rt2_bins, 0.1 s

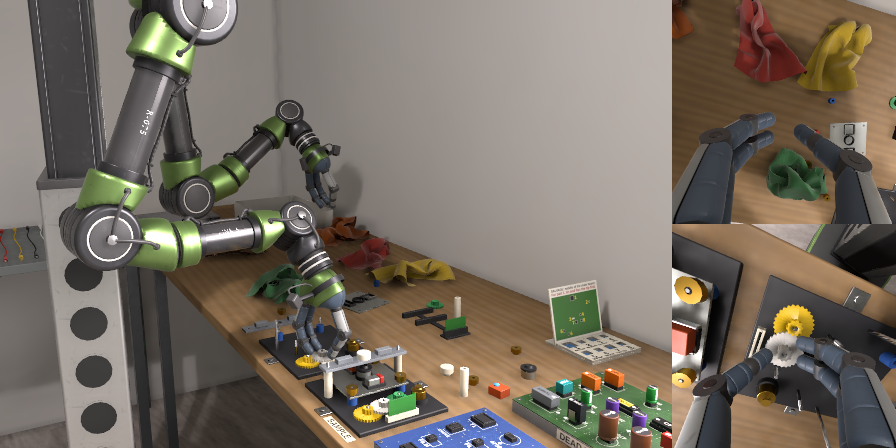R 285 -224 831, -1 2 -100, -57 82 3, 25, tips 0 -21 145, 12 21 146, -12 21 146. L 467 289 1005, 27 5 -96, 29 -96 3, 20, tips 0 20 146, 12 -18 147, -12 -18 147. Base. Camera -59 -1327 1330, 31 92 -22, 95 -32 -2

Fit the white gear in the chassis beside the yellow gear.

0 128 128 128 128 128 128 197 128 128 128 128 127 129 128 128 128 128 128 128 128 128 128 214 128 128 128 128 128 128 128 128 128 128 128 128
